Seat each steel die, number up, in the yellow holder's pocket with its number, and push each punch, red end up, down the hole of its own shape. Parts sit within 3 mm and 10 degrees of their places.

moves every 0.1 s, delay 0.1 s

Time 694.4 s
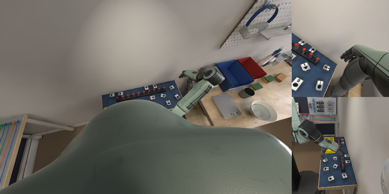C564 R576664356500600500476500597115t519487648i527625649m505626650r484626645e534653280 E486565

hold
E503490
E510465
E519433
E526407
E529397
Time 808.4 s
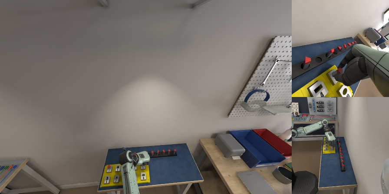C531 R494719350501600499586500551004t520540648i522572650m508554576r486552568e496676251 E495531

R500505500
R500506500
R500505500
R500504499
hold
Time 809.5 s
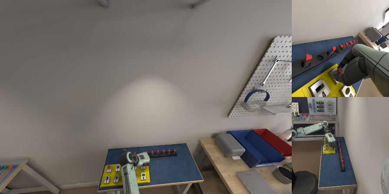C531 R494723350501600500586500551004t519540648i522572650m508554576r486552568e496676250 E495531

R500498500
R500493500t500499500i500501500
R501488500t500499500i500501500
R507482503500497500500t500497500i500503500
R515479507500494500500t500499500i500500499
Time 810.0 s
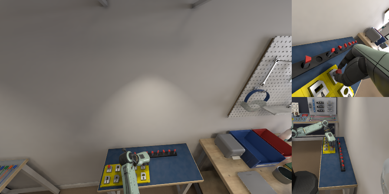C531 R494720350501600500586499551007t519538649i522574650m508554576r486552568e496676250 E495531

R528483512500489500500t501496500i500503500m500500501r500500501
R538489516500484500500t500496500i499503500m500501504r500498505
R542493517500483500500i499504501m500499508r500497508
R543496518500482500500m500496507r500497508
R544497519501482500500i499501500m500499507r500499506
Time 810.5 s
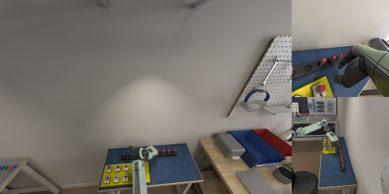C531 R512712358500600499570501572014t519533649i521579650m508553582r486549574e499676251 E495531

R544497519501482500500m500500506r500500504
R544498518501482500500
R544498519501482499500r500500502
R544499519501482499500m500500501
R543500518501483500500m500500501
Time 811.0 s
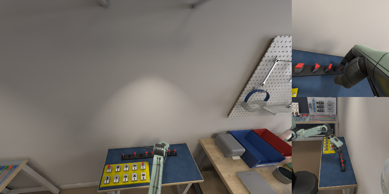C531 R537710369500600499541501591014t519533649i520580650m508552589r486548579e506674261 E495531

R539502517501484500500
R534504515501486500500
R524505510501491500500
R514505505501495500500
R505504502
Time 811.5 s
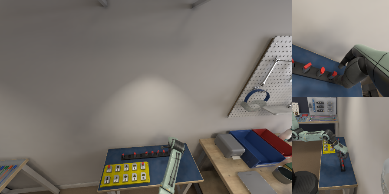C531 R554712376500600500518500598014t519533649i520580650m508552589r486548580e514671270 E495531

hold
hold
hold
R498509500
R496517500
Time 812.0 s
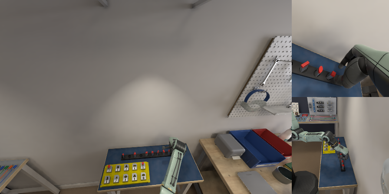C531 R555713377500600500516500599014t519533649i520580650m508552589r486548580e515671271 E495531

R496518500
R498516500t500502500i500498500
R499513500t500505500i500495500
R500509500
R500504500t500505500i501495500
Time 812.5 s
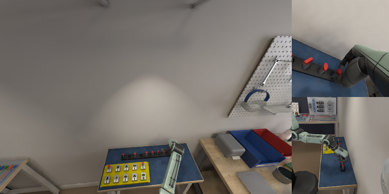C531 R554722377500600500516500599011t519534649i520578650m508552589r486548580e514671270 E495531

Rt500504500i501495500
Rt500504500i501495500
Rt500501500i500499500
Rt500504499i500496499m500500499r500500499
Rt501508497i501492497m500500496r500500496
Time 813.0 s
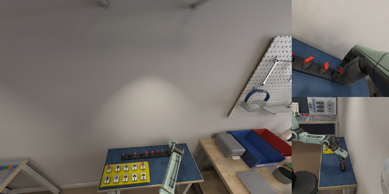C531 R554723377500600500516500599003t519539649i521572650m508552589r486548580e514671270 E495531

Rt501510497i501490497
Rm500500496r500500496
Rm500500496r500500497
Rm500500496r500500497
R500500500m500500496r500501497
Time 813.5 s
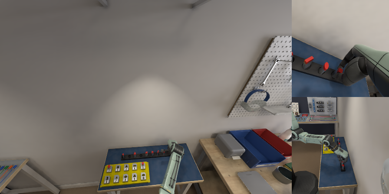C531 R554723377500600500516500599001t519541648i521570650m508553583r486549574e514671270 E495531

R500499500m500500496r500501497
R500494500
R499489498499499500500m500500497r500501497
R492483490m500501497r500501497
R484479481499499499500
